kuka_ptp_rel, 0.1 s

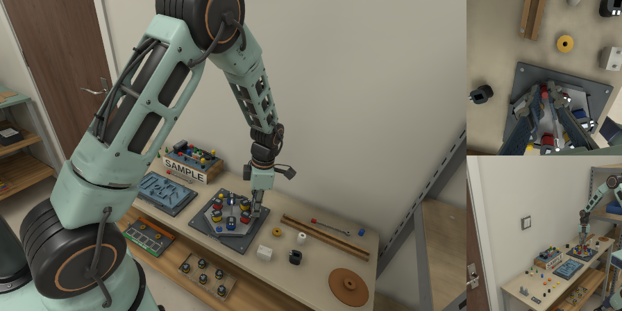R joints -6 34 4 112 -4 34 50, 481 69 890, 0 0 -100, -62 -79 0, 14. Torso joints 387. Base. Camera 58 -297 1467, 54 63 -56, 78 -62 6

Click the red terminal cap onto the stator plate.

PTP_REL {A1 -0.09, A2 -0.04, A3 -0.12, A4 0.10, A5 -0.12, A6 -0.03, A7 0.07}
GRIP(23.8)
